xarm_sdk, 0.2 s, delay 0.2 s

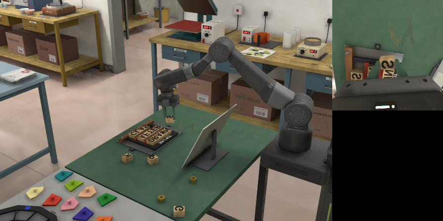R 707 84 84, -9 -2 -100, -96 -27 9, 41. Base. Camera -400 1598 1024, 54 -72 -43, -81 -59 -2
arm.set_servo_cartesian([707.3, 84.4, 83.9, 174.9, 0.1, -74.0])
arm.set_gripper_position(316)
base.move(0.0, 0.0, 0.0)

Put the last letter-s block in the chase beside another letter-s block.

arm.set_servo_cartesian([796.4, 134.3, 83.5, 174.0, 0.3, -88.1])
arm.set_gripper_position(231)
base.move(0.0, 0.2, 0.0)
